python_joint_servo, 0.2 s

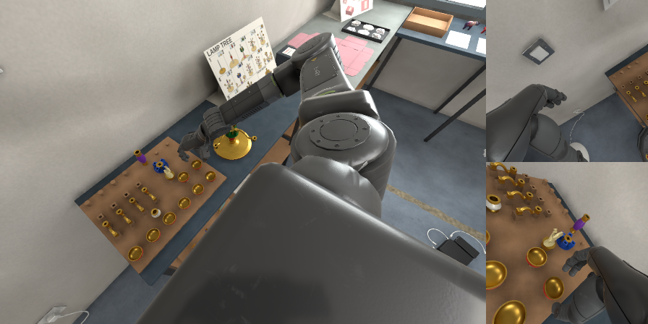R joints 68 67 -107 103 45 -23 37, 423 -299 73, 0 0 -100, 89 46 0, 53, tips 15 13 124, 24 81 125, 6 81 125, -10 40 66, -22 39 60. L joints 101 44 -58 94 83 -115 46, 445 242 541, -26 0 -97, -97 0 26, 96, tips 15 12 123, 21 -106 124, 4 -106 125, -13 -107 122, -28 -104 102. Torso joints 383. Base. Head -55 57. Camera 32 -58 702, 31 -45 -84, -82 -58 0
right.servo_j([1.179, 1.166, -1.863, 1.796, 0.777, -0.397, 0.645])
right.gripper.move(0.053)
right.move_thumb(0.015, 0.013, 0.124)
right.move_index(0.024, 0.081, 0.125)
right.move_middle(0.006, 0.081, 0.125)
right.move_ring(-0.010, 0.040, 0.066)
right.move_little(-0.022, 0.039, 0.060)
left.servo_j([1.768, 0.775, -1.004, 1.636, 1.455, -2.009, 0.798])
left.gripper.move(0.096)
left.move_thumb(0.015, 0.012, 0.123)
left.move_index(0.021, -0.106, 0.124)
left.move_middle(0.004, -0.106, 0.125)
left.move_ring(-0.013, -0.107, 0.122)
left.move_little(-0.028, -0.104, 0.102)
torso.move(0.383)
base.move(0.000, 0.000, 0.000)
head.move(-0.958, 0.994)

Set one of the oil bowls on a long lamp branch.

right.servo_j([1.096, 1.130, -1.824, 1.755, 0.684, -0.376, 0.713])
right.gripper.move(0.044)
right.move_thumb(0.015, 0.018, 0.124)
right.move_index(0.024, 0.076, 0.125)
right.move_middle(0.006, 0.076, 0.125)
right.move_little(-0.021, 0.039, 0.060)
base.move(0.000, 0.000, -0.001)
